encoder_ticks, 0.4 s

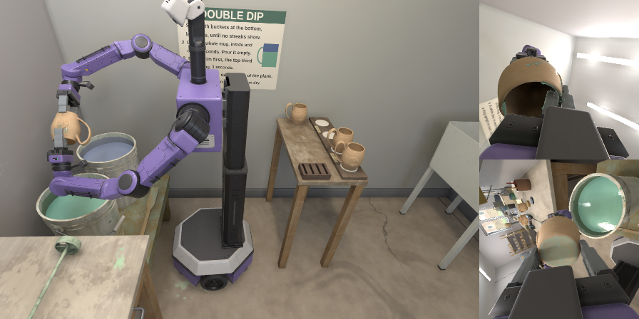R joints 122 16 39 68 36 -70 17, 604 -2 1072, -6 82 -57, 3 -56 -82, 79. L joints 47 23 125 55 48 -101 3, 598 104 1053, 4 -60 80, -5 80 60, 11. Torso joints 734. Base. Camera 13 1076 1629, -11 -79 -60, -99 10 5
3436,2235,2495,2817,2459,1254,2236,79,2581,2308,3475,2670,2596,900,2082,11,734,0,0,2048

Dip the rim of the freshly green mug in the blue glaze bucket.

3437,2235,2494,2818,2459,1253,2237,69,2581,2306,3477,2667,2600,894,2084,41,734,0,0,2048
